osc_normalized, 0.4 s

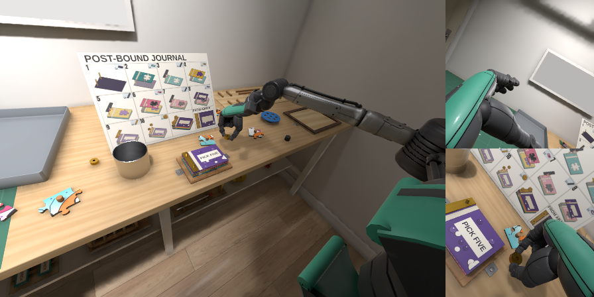R 537 -398 86, -1 0 -100, 94 35 -1, 8, tips 15 31 124, 15 62 125, 7 45 63, -10 43 56, -22 42 51. L 364 393 286, 69 -71 -14, -69 -60 -41, 96, tips 15 12 123, 21 -106 124, 4 -106 125, -13 -107 122, -28 -104 102. Base. Head -37 29. Camera 181 -54 439, 56 -52 -64, -58 -80 15

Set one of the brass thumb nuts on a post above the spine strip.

[0.055, 0.485, 0.014, 0.000, 0.005, 0.456, 1.00, 0.000, 0.000, 0.000, 0.000, 0.000, 0.000, 0.000, 0.000, 0.000, 0.000, 0.000, 0.000, 0.000, 0.000, 0.000, 0.000, 0.000, 0.000, 0.000, 0.000, 0.000, -1.00, 0.000, 0.000, 0.000, 0.000, 0.000, 0.000, 0.000, 0.000, 0.000, 0.000, 0.000, 0.000, 0.000, 0.000, 0.000, 0.000, 0.000, 0.000, 0.000, 0.000]
